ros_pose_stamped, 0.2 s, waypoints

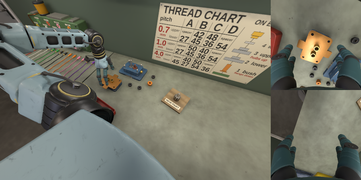R 376 -249 269, -1 0 -100, 66 75 -1, 112, tips 19 -66 131, 19 66 131, -19 66 131, -19 -66 131. L 282 499 80, 3 -3 -100, 76 65 0, 112, tips 19 63 131, 19 -67 130, -19 -66 130, -19 65 130. Base. Head 47 52. Camera 102 55 514, 42 44 -79, 73 -68 0
right_pose: {position: {x: 0.3755, y: -0.2494, z: 0.2695}, orientation: {x: -0.350, y: -0.937, z: 0.000, w: 0.008}}
right_gripper: {position: 0.1117}
right_thumb: {thumb_x: 0.0186, thumb_y: -0.0659, thumb_z: 0.1311}
right_index: {index_x: 0.0186, index_y: 0.0657, index_z: 0.1312}
right_middle: {middle_x: -0.0186, middle_y: 0.0657, middle_z: 0.1312}
right_ring: {ring_x: -0.0186, ring_y: -0.0657, ring_z: 0.1312}
left_pose: {position: {x: 0.2821, y: 0.4986, z: 0.0799}, orientation: {x: 0.418, y: 0.908, z: -0.007, w: 0.018}}
left_gripper: {position: 0.1117}
left_thumb: {thumb_x: 0.0185, thumb_y: 0.0627, thumb_z: 0.1308}
left_index: {index_x: 0.0186, index_y: -0.0670, index_z: 0.1299}
left_middle: {middle_x: -0.0186, middle_y: -0.0661, middle_z: 0.1302}
left_ring: {ring_x: -0.0186, ring_y: 0.0647, ring_z: 0.1301}
base: {forward: 0.0000, left: 0.0000, turn_left: 0.000}
head: {pan: 0.816, tilt: 0.916}

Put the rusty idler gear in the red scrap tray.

right_pose: {position: {x: 0.3755, y: -0.2492, z: 0.2696}, orientation: {x: -0.350, y: -0.937, z: 0.000, w: 0.008}}
left_pose: {position: {x: 0.3057, y: 0.4931, z: 0.1142}, orientation: {x: 0.445, y: 0.894, z: -0.023, w: 0.049}}
left_gripper: {position: 0.0930}
left_thumb: {thumb_x: 0.0185, thumb_y: 0.0497, thumb_z: 0.1308}
left_index: {index_x: 0.0186, index_y: -0.0550, index_z: 0.1309}
left_middle: {middle_x: -0.0186, middle_y: -0.0521, middle_z: 0.1312}
left_ring: {ring_x: -0.0186, ring_y: 0.0497, ring_z: 0.1311}
base: {forward: 0.0002, left: 0.0001, turn_left: 0.000}
